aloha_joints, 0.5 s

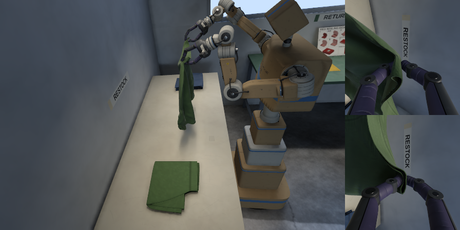R joints 127 31 -79 90 -74 -9 145, 559 -160 1400, 81 30 -50, 54 -3 84, 0, tips 0 -6 147, 0 9 147. L joints 76 -9 -11 99 7 -115 -172, 560 153 1401, 85 -15 -50, 51 3 86, 0, tips 0 4 147, 0 -12 148. Torso joints 587. Base. Camera 466 1070 1790, 16 -76 -63, -99 -12 -11
[1.329, -0.149, -0.186, 1.729, 0.131, -2.001, -3.003, 0.00, 0.000, 0.004, 0.147, 0.000, -0.012, 0.148, 2.209, 0.532, -1.387, 1.564, -1.293, -0.157, 2.531, 0.00, 0.000, -0.006, 0.147, 0.000, 0.009, 0.147, 0.587, 0.000, 0.000, 0.000]

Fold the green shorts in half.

[1.330, -0.150, -0.188, 1.730, 0.130, -2.002, -3.002, 0.00, 0.000, -0.029, 0.123, 0.000, 0.034, 0.114, 2.210, 0.535, -1.385, 1.569, -1.294, -0.158, 2.534, 0.00, 0.000, 0.027, 0.124, 0.000, -0.037, 0.113, 0.587, 0.002, -0.017, 0.012]
